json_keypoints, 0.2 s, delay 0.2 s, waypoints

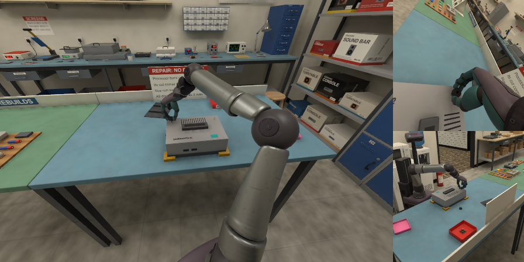R 607 -11 976, 0 0 -100, 69 72 0, 17, tips 15 30 124, 24 62 125, 7 62 125, -10 43 56, -22 42 51. Base. Head -24 37. Camera 21 117 1342, 73 -32 -61, -41 -91 0
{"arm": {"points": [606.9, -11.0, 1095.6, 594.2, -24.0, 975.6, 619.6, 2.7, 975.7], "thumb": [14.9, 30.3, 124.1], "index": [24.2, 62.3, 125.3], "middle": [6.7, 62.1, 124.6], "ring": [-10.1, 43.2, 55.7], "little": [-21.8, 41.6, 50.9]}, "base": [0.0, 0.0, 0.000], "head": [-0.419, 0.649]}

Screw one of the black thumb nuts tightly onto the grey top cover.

{"arm": {"points": [604.8, -11.3, 1091.6, 596.5, -19.7, 971.7, 612.0, -3.6, 971.6], "thumb": [17.5, 51.0, 116.5], "index": [21.9, 50.3, 121.3], "middle": [6.2, 53.2, 121.1], "ring": [-10.5, 42.7, 55.8], "little": [-21.4, 41.6, 50.9]}, "base": [0.1, -0.1, -0.001]}
